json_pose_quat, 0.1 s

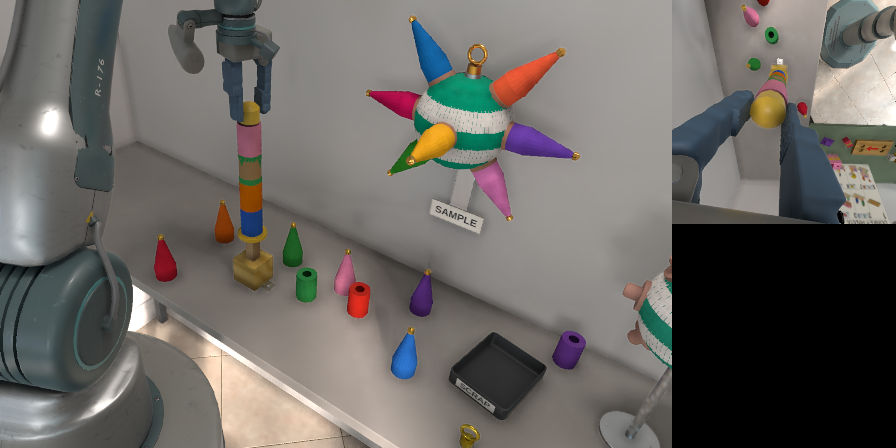R 554 243 414, 0 1 -100, -96 27 0, 38. Base. Camera -108 -385 799, 70 43 -57, 56 -83 7
{"arm": {"position": [0.554, 0.243, 0.414], "rotation": [0.004, -0.605, 0.796, 0.005], "gripper": 0.038}, "base": [0.000, 0.000, 0.000]}

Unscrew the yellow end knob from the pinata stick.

{"arm": {"position": [0.554, 0.233, 0.413], "rotation": [0.002, -0.787, 0.617, -0.004], "gripper": 0.030}}
